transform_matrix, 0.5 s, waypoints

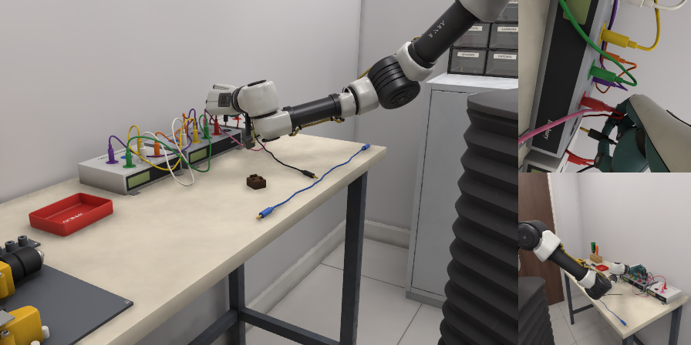R 344 -730 93, -49 -80 -35, 83 -55 9, 1, tips 17 35 107, 19 55 109, 7 46 62, -10 43 56, -22 42 51. Base. Camera 871 495 390, -43 -84 -33, -89 46 -1
matrix: 0.261 0.834 -0.487 0.344 0.248 -0.545 -0.801 -0.730 -0.933 0.088 -0.349 0.093; gripper: 0.001; thumb: 0.017 0.035 0.107; index: 0.019 0.055 0.109; middle: 0.007 0.046 0.062; ring: -0.010 0.043 0.056; little: -0.022 0.042 0.051
base: 0.000 0.000 0.000

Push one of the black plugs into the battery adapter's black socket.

matrix: 0.171 0.904 -0.393 0.347 0.250 -0.425 -0.870 -0.726 -0.953 0.050 -0.299 0.083; gripper: 0.000; thumb: 0.018 0.042 0.103; index: 0.020 0.047 0.105; ring: -0.011 0.043 0.056
